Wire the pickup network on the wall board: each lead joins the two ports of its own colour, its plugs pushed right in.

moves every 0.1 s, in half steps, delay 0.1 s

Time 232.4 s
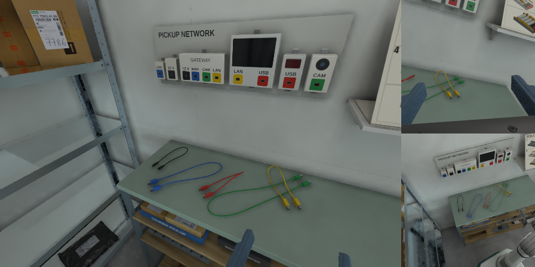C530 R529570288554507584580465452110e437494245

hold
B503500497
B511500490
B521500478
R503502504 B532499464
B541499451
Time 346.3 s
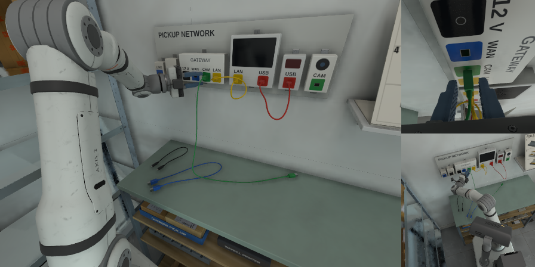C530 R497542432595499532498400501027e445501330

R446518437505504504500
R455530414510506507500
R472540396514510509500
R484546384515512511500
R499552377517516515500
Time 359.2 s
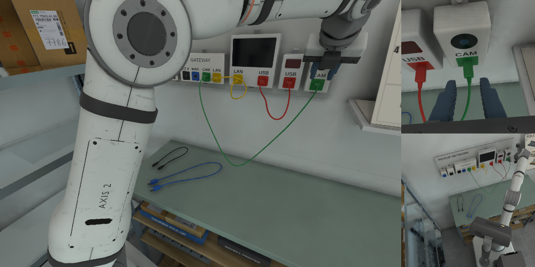C530 R583533381530575559588502453030e482501307

R465510457525530517500
R467524462531538519500
R470526466533542518500
R471524468535544515500
R477520469536544513514
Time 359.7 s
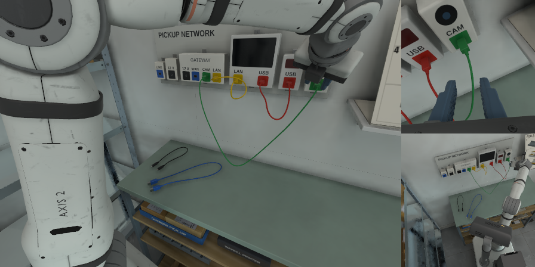C530 R574536371539564566568528433030e465495298

R481520466536546513500
R481522466536546513500
R481522466534546512500
R481524466533546514500
R480530464532548515500
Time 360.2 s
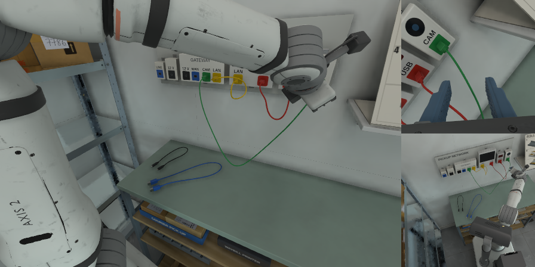C530 R569541363558549564537554425044e449493292

R478538463532550517500
R472544465531548519500
R468550465528548520500
R462558469526546524500
R456562472526544525500
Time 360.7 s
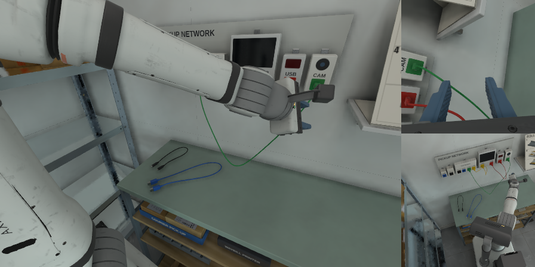C530 R562552353577545545491578438044e438493287

R451570477526544530500
R442578481524544534500
R434582489522542537500
R429582495520542536500
R421584502519542540500
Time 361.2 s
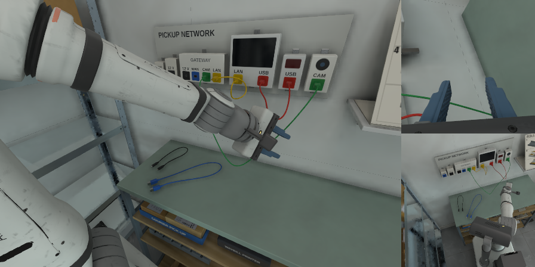C530 R547571348576559526450580467044e435494282

R421580509517538539500
R446552507509524527500
R479520503
hold
hold
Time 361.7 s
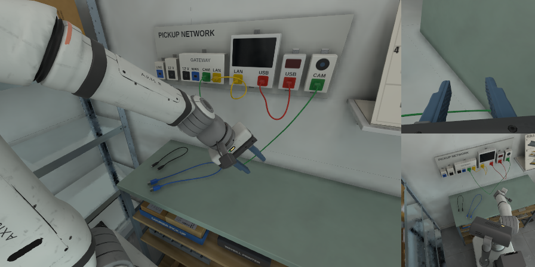C530 R534584348567573515428569488044e437494281

hold
hold
R502500501502500501500
R502498501
R502498501
hold
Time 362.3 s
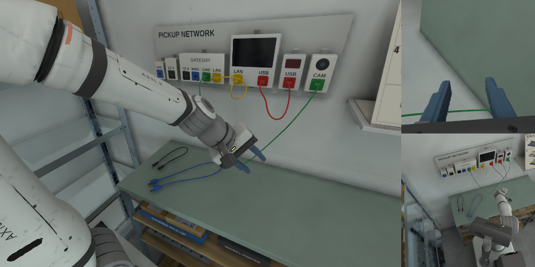C530 R534584349567573516428568488044e437494282

hold
R463530509504516515500
R423558517509532533500
R399572527509540542500
R394570532508542544500
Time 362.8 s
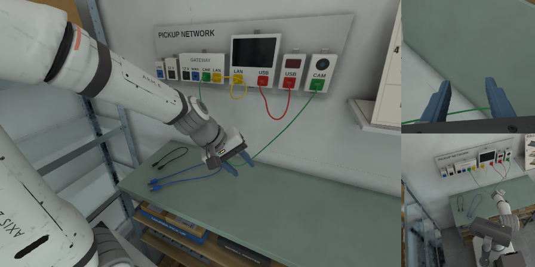C530 R524591351558581510418558501044e439494282

R389564538504542544500
R385558541501542545500
R385550545496542545500
R387544550495544544500
R390540558491544542500
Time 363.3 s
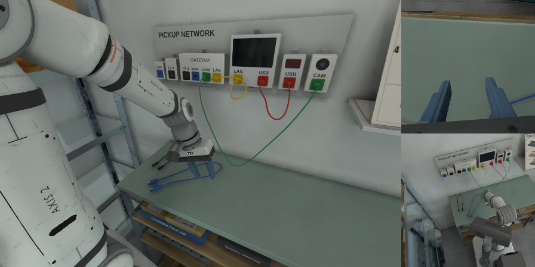C530 R496605360526596494410526535044e447493293

R392536564487544540500
R397530568484544539500
R401528573484542539500
R407526580482542538500
R414526588479542539500
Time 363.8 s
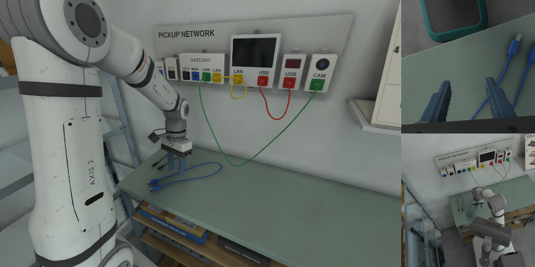C530 R470614377488597478425505566044e454497317

R424528594478542541500
R435528600478540541500
R448530604478538541500
R462534604481536540500
R481544591486528533500
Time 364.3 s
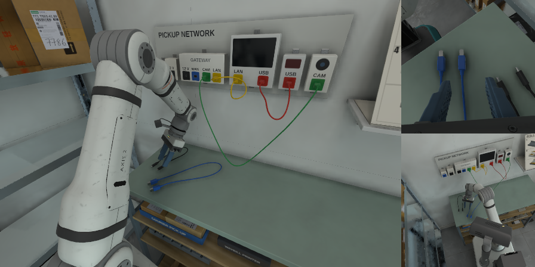C530 R452621401449581471451500587044e461511345

R495548571491520524500
R501542545
R504532524
R503516508502502501500
hold
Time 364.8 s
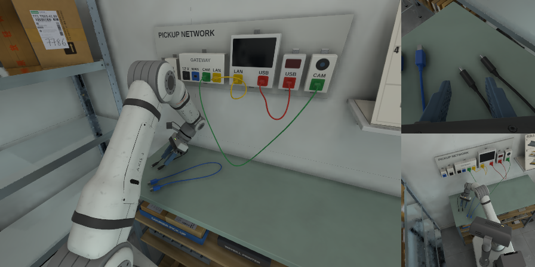C530 R451631414435571473462500592044e468527362

hold
R500498500500500500500
R500500500497500501500
R495510497493500506500
R487520494487502509500
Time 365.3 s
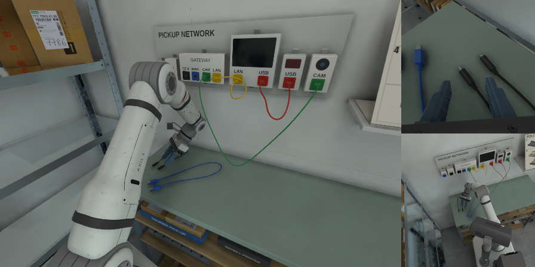C530 R451631414434570473463501593044e469527362

R478526490487502509500
R475526488490500506500
R477520489496500505500
R486514493
R493508497
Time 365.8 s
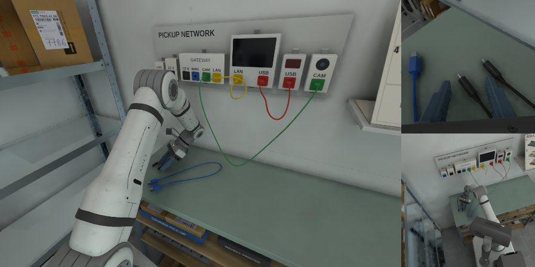C530 R446637412430564468463506593044e469533367

hold
R498502499
R499502497498500499460
R499502497498500499460
R498502499498500499460
R499502497500498500460
hold
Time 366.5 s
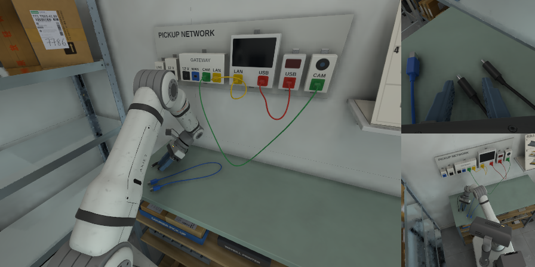C530 R445638412429564469464506593031e468533367

hold
hold
hold
hold
hold
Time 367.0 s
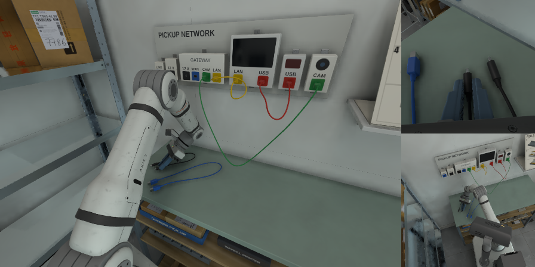C530 R445638412430564468463506593011e468533367

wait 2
R500498500
R500496500
R500488500500502500500
R499478502
R496466505504506497500
R492458507505510494500
R486450511511518492500
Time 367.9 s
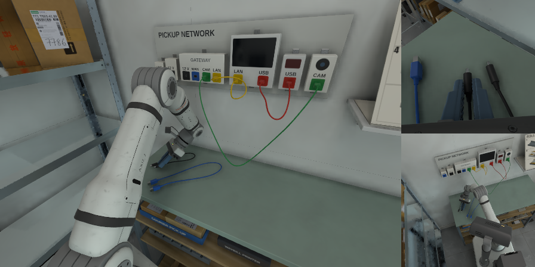C530 R445634412430564470465505593011e468530365

R482446518514526489500
R483446523519536487500
R485448526522544486500
R491448529525550485500
R496446527525552485500
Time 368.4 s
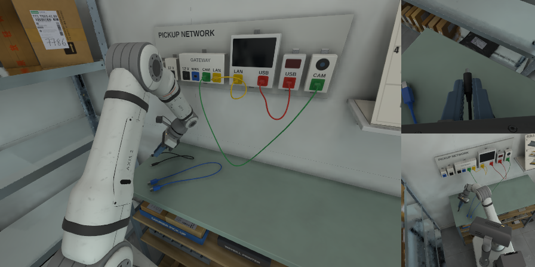C530 R441621417432574497490495599011e462515351

R505442527525552485500
R514440527526552488500
R520438527526554488500
R524436525526554488500
R529432523527554486500
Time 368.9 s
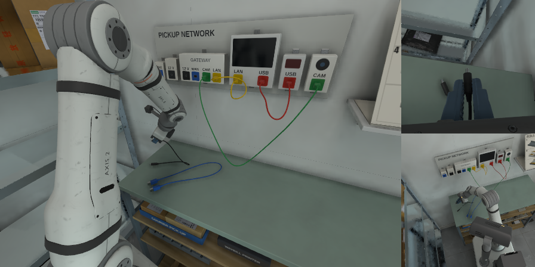C530 R443606425451576542533472590011e455501329

R534430523527554486500
R536428522524552487500
R538426518522552486500
R542422514522554486500
R541416511522556486500
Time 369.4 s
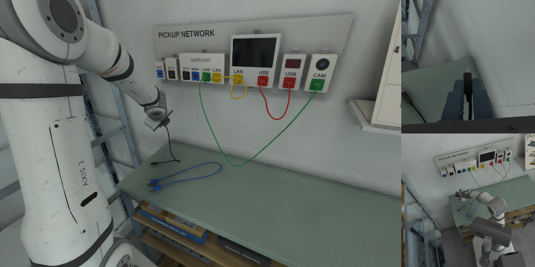C530 R451588431488567573564449557011e449495311

R543412507518556486500
R542410505515558487500
R539410501511558490500
R537406502511558490500
R537406502507558490500
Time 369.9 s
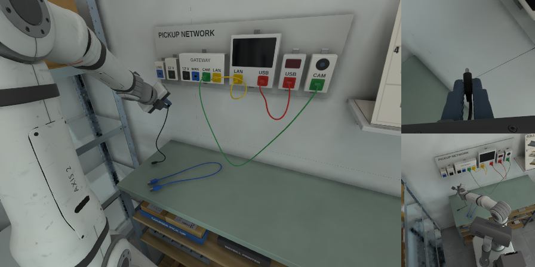C530 R462566432534554577575435513011e445494302

R536410504504556491500
R535422506503552493500
R535438510503544493500
R535458515503532495500
R533474518502522496500
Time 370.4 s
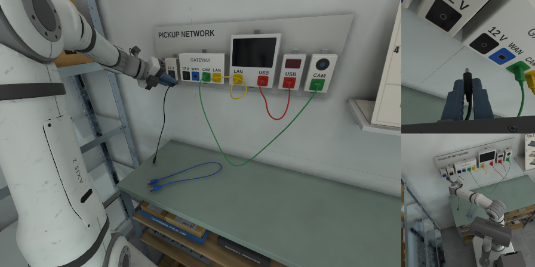C530 R471545434569547555568430476011e443495311

R526488515501512498500
R518498513501506498500
R512502508
hold
hold
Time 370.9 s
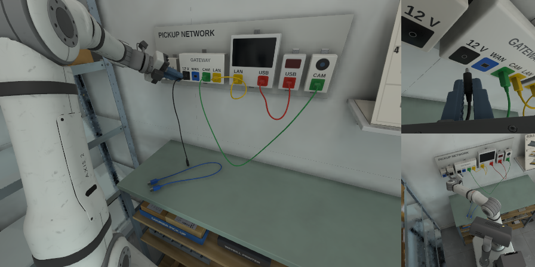C530 R477542438575546547563429468011e443497318

hold
hold
hold
hold
hold
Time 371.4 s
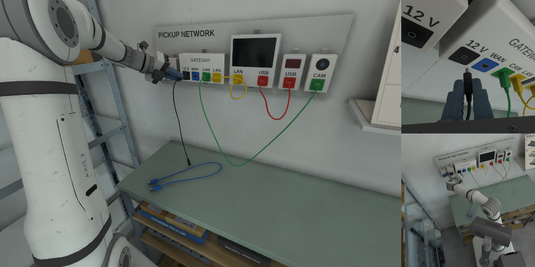C530 R477542438575546548563429468011e443497318

R498500499
hold
hold
hold
hold
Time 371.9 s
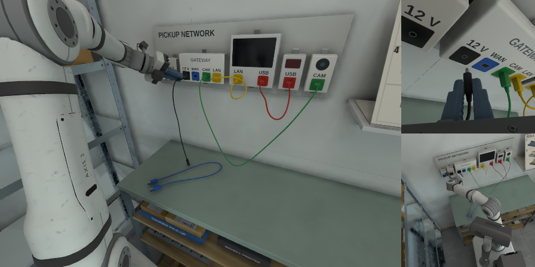C530 R477542438575546548563429468011e443497318

R501498507
R500498513497502501500
R501498516
R502498514
R504498511
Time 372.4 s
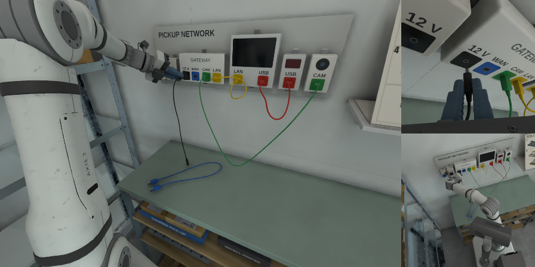C530 R477542440575547546563429469011e443498320

R505498513
R507500517
R509500518
R510500516
R509500518
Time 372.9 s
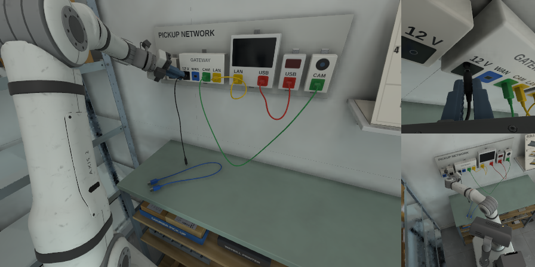C530 R478542443575547546563429468011e443499324

R511500519
R512500521
R511500519
R510500520
hold
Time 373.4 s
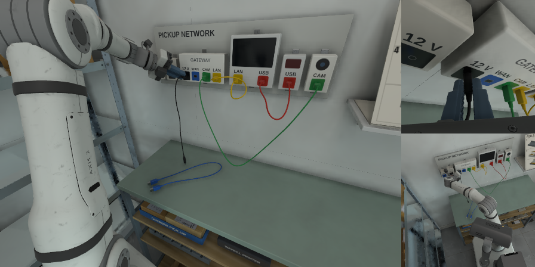C530 R479542444575548545563429469011e443500326

R509500518
R506500512
R504502506
R502502501
R501500498
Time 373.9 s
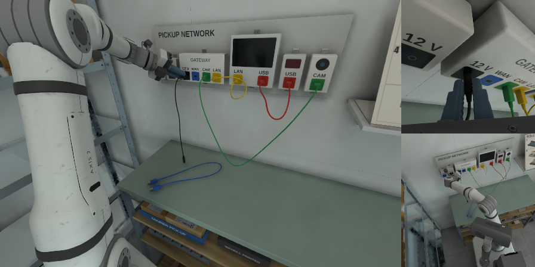C530 R479542444576547545563429468011e443499325

hold
hold
R499500497500500500515
hold
hold
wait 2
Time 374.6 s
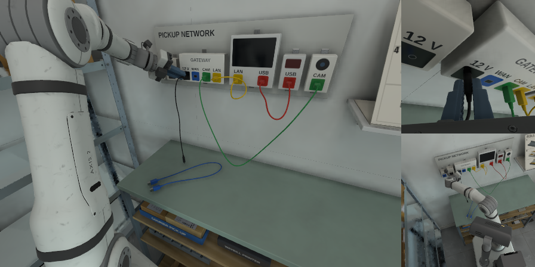C530 R479542444575546547563429468011e443499324

hold
hold
R500500500
hold
hold
R493496497
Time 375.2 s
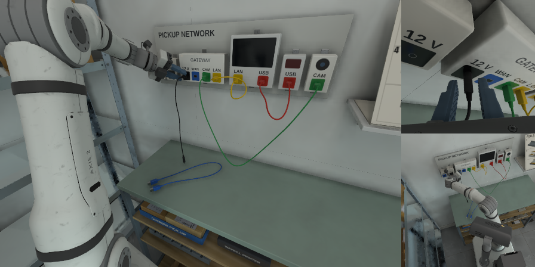C530 R479542444575546547563429469026e443499324

R483490490
R465486477497500501500
R450492470491498500500
R441520474478494500500
R444554482462488502517
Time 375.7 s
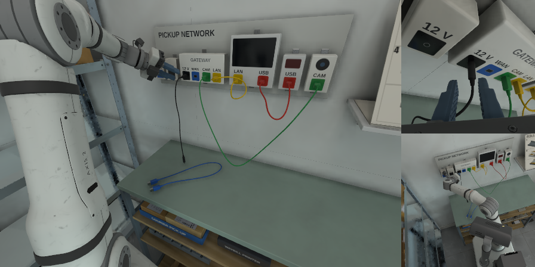C530 R471540439575548545563428472026e441498321

R458582491448486502500
R472594493444486502500
R486598493444486502500
R495600491443484504500
R501600489441484503500
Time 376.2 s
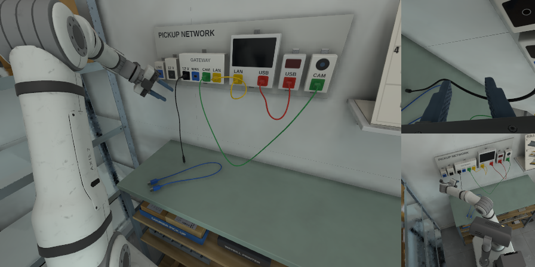C530 R462562436570566528565425514043e439501329

R502602490441484503500
R501600489443484504500
R499598488443484504500
R497596488444484502500
R496596489445484503500
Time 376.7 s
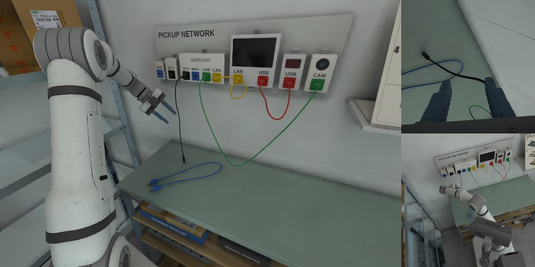C530 R463588433566575500561446558043e437509344

R496594489445484503500
R494590488445484503500
R494592488444484502500
R497590488445484503500
R510586485452486504500
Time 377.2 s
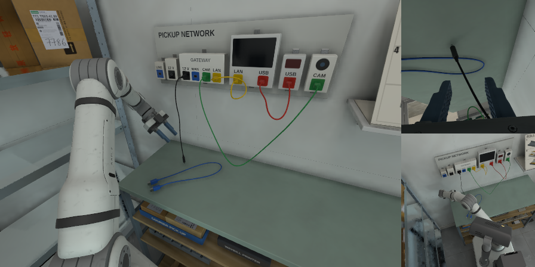C530 R461612430567569473551483584043e435524362

R518576482461490503500
R522554482477494502500
R518532486491496500500
R511512492
R504504497500500500500
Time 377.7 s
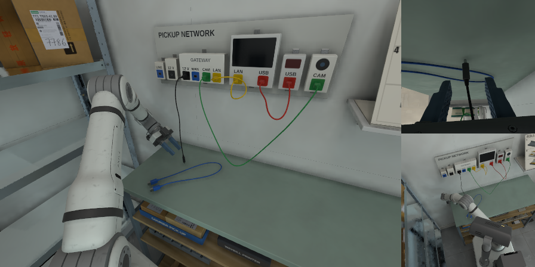C530 R466627426568563462545505589043e435536372

hold
hold
R507504494
R514510489
R521518483498500499500
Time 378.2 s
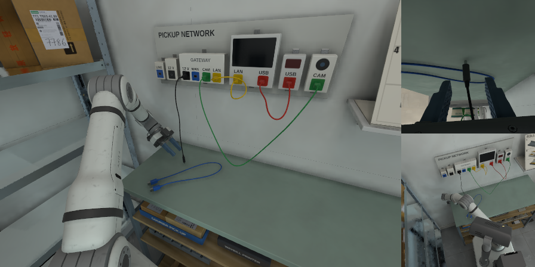C530 R467628426568563462546505589043e436536372

R525524481
R526524483
R525522485
R519514489
R510510494
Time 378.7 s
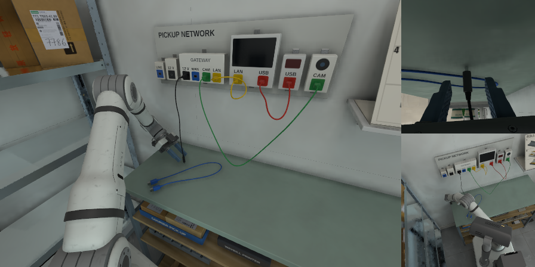C530 R473633421568562461546506589043e439536372

R504504497
hold
hold
R500498500500500500460
R500498500500500500460
R500500500500500500460
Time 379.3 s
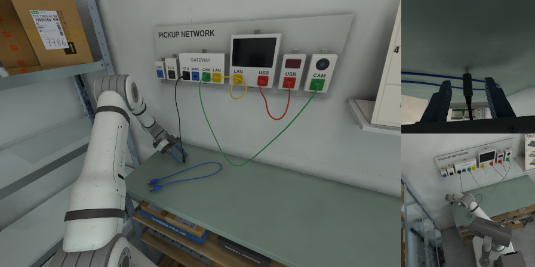C530 R474634421568562461546506589042e439536372

R500500500500500500462
hold
hold
hold
hold
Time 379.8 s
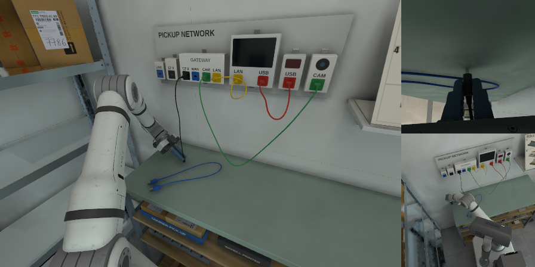C530 R474634421568562461546506589011e439536372

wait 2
R498490495
R494478490
R485454490510502498500
R478432496520506496500
R472412509534510494500
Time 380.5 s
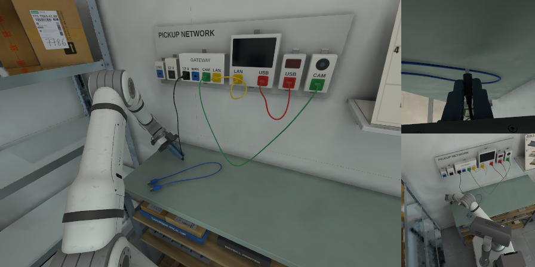C530 R472628420568563463546501589010e439532370

R467404522545514493500
R467398533553516492500
R467396537555516491500
R469396536557516492500
R472398531557518492500
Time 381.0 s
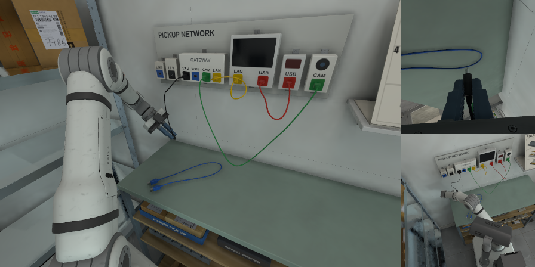C530 R463603427569570484556463574010e436518356

R475398526556518494500
R475398524555518495500
R478398518555518495500
R480400515555518497500
R483404512555518497500
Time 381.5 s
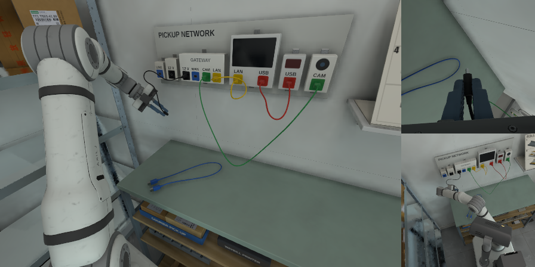C530 R457576433572569508562431537010e435508342

R488406512554518499500
R490406515555518500500
R495406520555516500500
R501410527554516499500
R506420534549514499500
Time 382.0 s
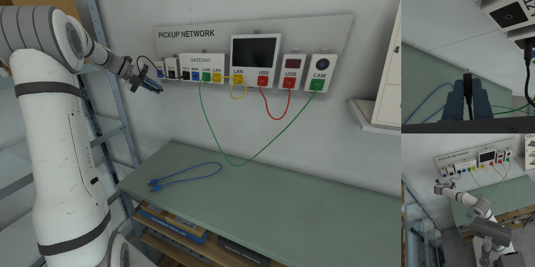C530 R454552437575560529565424491010e435503331

R519444540538510498500
R529472541525506499500
R528494533512504499500
R521502521
R509504509
